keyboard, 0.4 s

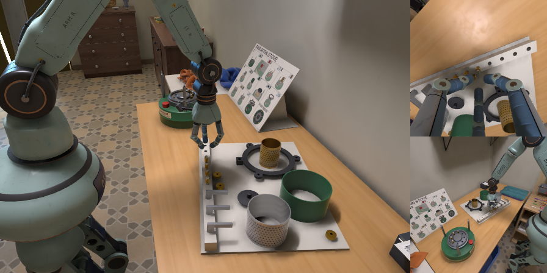R 0 522 796, 0 100 0, 77 0 64, 22, tips 0 -19 147, 17 9 146, -16 10 147. Base. Camera 644, 0 53 85, 100 1 0

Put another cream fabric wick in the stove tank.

> a1 f5 x1
